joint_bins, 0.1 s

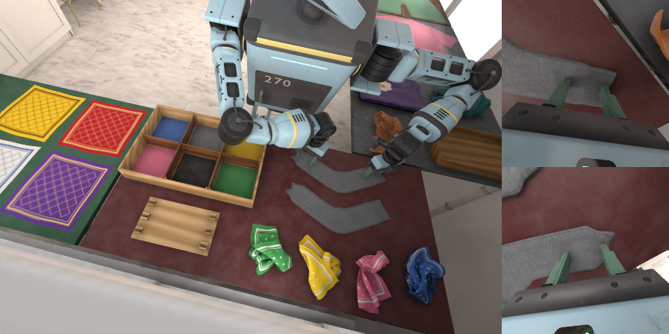R joints 91 -14 -105 102 68 -84 146, 217 136 14, -1 1 -100, -45 -89 0, 55. L joints 111 104 -128 138 -121 66 -110, 214 422 15, -1 1 -100, -48 88 1, 55. Torso joints 446. Base. Camera 785 -43 793, -51 -4 -86, -22 97 9

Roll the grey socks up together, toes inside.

128 128 128 128 128 128 128 127 128 128 128 128 128 128 128 128 128 128 128 128
